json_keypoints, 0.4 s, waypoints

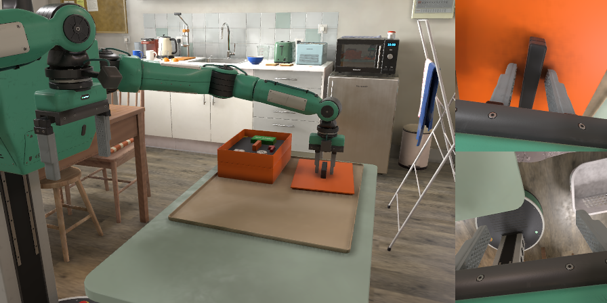R 432 -254 291, 0 0 -100, 0 -100 0, 110. L 715 552 30, 0 0 -100, 99 12 0, 37. Base. Camera 895 -741 510, -36 88 -31, 92 38 0
{"right": {"points": [431.8, -254.4, 410.9, 431.5, -189.4, 290.8, 431.5, -319.4, 290.9]}, "left": {"points": [715.3, 552.2, 150.1, 743.1, 555.5, 30.0, 686.6, 548.7, 30.2]}, "base": [0.0, 0.0, 0.000]}

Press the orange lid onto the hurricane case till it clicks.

{"right": {"points": [431.6, -254.3, 411.0, 431.3, -189.5, 290.9, 431.3, -319.5, 291.0]}, "left": {"points": [713.7, 552.4, 147.9, 730.1, 554.6, 28.0, 698.4, 550.8, 27.8]}}
